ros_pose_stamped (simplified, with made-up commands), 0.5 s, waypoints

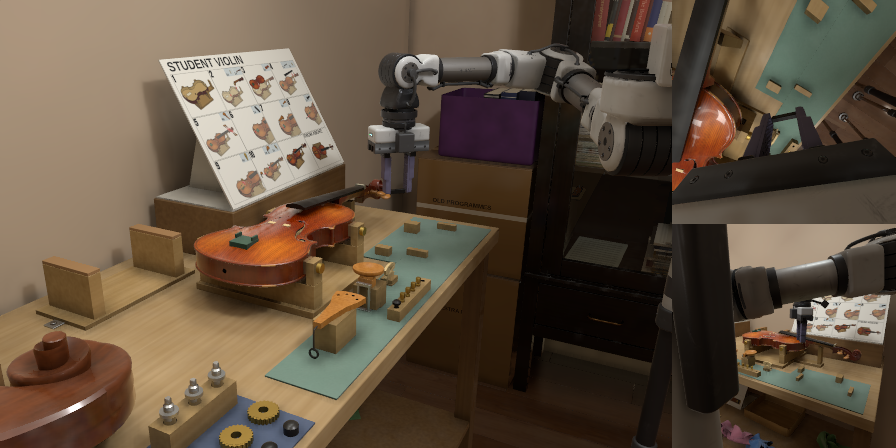R 654 -81 138, -1 0 -100, -81 -59 1, 33. Base. Camera 341 1057 464, 34 -88 -33, -93 -36 0
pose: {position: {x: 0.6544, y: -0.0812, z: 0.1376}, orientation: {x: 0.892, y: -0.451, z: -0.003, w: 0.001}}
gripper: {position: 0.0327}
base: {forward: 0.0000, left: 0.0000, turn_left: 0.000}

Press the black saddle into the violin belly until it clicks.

pose: {position: {x: 0.6542, y: -0.0807, z: 0.1379}, orientation: {x: 0.892, y: -0.451, z: -0.003, w: 0.002}}
gripper: {position: 0.0000}
base: {forward: 0.0038, left: 0.0701, turn_left: 0.002}
